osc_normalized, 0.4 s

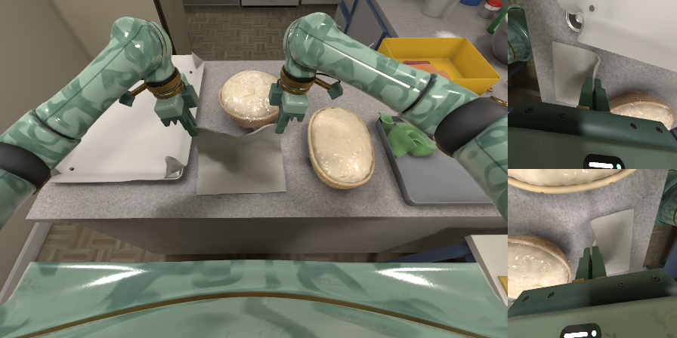R 469 -65 129, -7 15 -99, -100 -6 6, 3. L 458 152 130, -5 -18 -98, 100 4 -6, 3. Base. Head 0 60. Camera 105 0 548, 50 0 -87, 0 -100 0

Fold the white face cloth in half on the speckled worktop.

[0.112, 0.006, -0.096, 0.000, 0.000, 0.000, 0.94, 0.106, 0.003, -0.098, 0.000, 0.000, 0.000, 0.91, 0.000, 0.000, 0.000, 0.000, 0.000]
